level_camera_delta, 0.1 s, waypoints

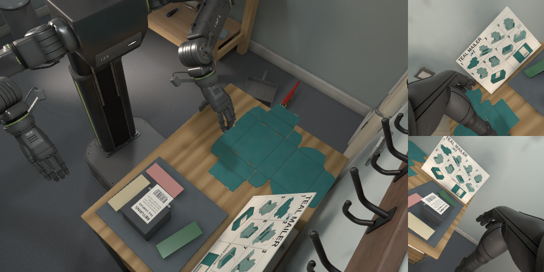R -335 727 399, 0 100 1, 71 0 -71, 81, tips 13 -10 103, 18 89 104, 3 90 105, -11 90 102, -24 88 86. L 76 728 556, 0 100 1, -71 0 71, 81, tips 13 10 103, 18 -89 104, 3 -90 105, -11 -90 102, -24 -88 86. Base. Camera 1868, 6 83 56, 100 -7 0

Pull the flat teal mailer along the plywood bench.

R502497504499500500500 L503499504500500500500 B488574458
